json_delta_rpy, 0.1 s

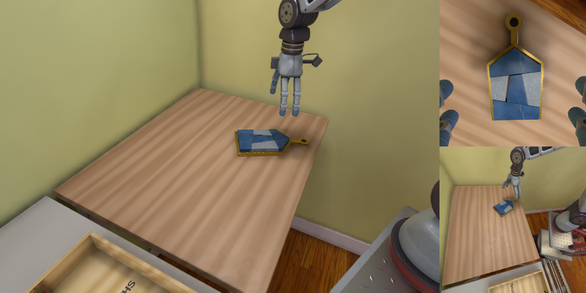R 809 -98 170, 0 0 -100, -81 59 0, 126, tips 18 -70 147, 18 74 146, -18 71 147, -18 -71 147. Camera 355 519 550, 62 -50 -61, -62 -78 1

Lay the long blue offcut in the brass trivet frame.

{"done": true}
